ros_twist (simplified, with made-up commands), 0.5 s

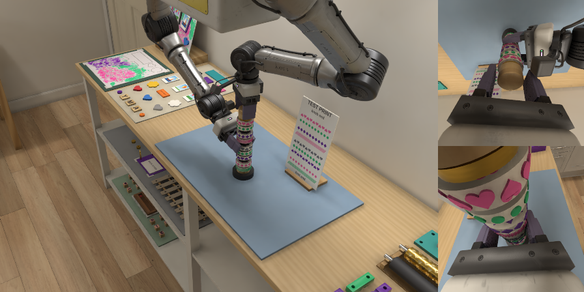R -106 -5 931, -11 91 -40, 99 12 0, 51. L -105 -3 1057, -1 0 -100, -29 -96 1, 53. Camera 592 902 1737, -45 -68 -58, -83 55 0

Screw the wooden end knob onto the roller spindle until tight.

right_twist: {linear: {x: 0.000, y: 0.000, z: 0.000}, angular: {x: 0.00, y: 0.00, z: 0.00}}
right_gripper: {position: 0.043}
left_twist: {linear: {x: 0.000, y: 0.000, z: -0.001}, angular: {x: 0.00, y: 0.00, z: 1.11}}
left_gripper: {position: 0.036}
